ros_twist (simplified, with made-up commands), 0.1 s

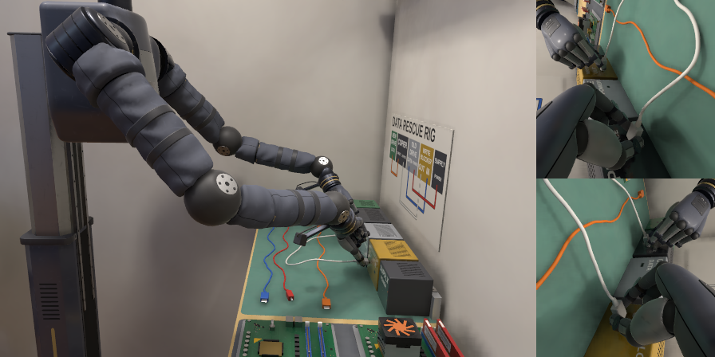R 628 -15 44, 59 1 -80, 0 100 2, 4, tips 20 35 124, 15 64 126, 7 45 62, -10 43 56, -22 42 51. L 650 189 46, 57 -13 -81, 22 98 0, 5, tips 22 -33 124, 16 -61 126, 6 -45 62, -10 -43 56, -22 -42 51. Base. Camera 341 -974 466, 5 97 -22, 100 -4 2

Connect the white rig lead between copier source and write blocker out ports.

right_twist: {linear: {x: 0.000, y: 0.000, z: 0.000}, angular: {x: 0.00, y: 0.00, z: 0.00}}
right_gripper: {position: 0.008}
right_thumb: {thumb_x: 0.003, thumb_y: -0.018, thumb_z: 0.002}
right_index: {index_x: 0.001, index_y: 0.017, index_z: 0.003}
right_middle: {middle_x: 0.000, middle_y: 0.000, middle_z: 0.000}
right_ring: {ring_x: 0.000, ring_y: 0.000, ring_z: 0.000}
right_little: {little_x: 0.000, little_y: 0.000, little_z: 0.000}
left_twist: {linear: {x: 0.000, y: 0.000, z: 0.000}, angular: {x: 0.00, y: 0.00, z: 0.00}}
left_gripper: {position: 0.008}
left_thumb: {thumb_x: 0.002, thumb_y: 0.018, thumb_z: 0.001}
left_index: {index_x: -0.007, index_y: -0.019, index_z: 0.001}
left_middle: {middle_x: 0.000, middle_y: 0.000, middle_z: 0.000}
left_ring: {ring_x: 0.000, ring_y: 0.000, ring_z: 0.000}
left_little: {little_x: 0.000, little_y: 0.000, little_z: 0.000}
cmd_vel: {linear: {x: 0.002, y: 0.000}, angular: {z: -0.01}}
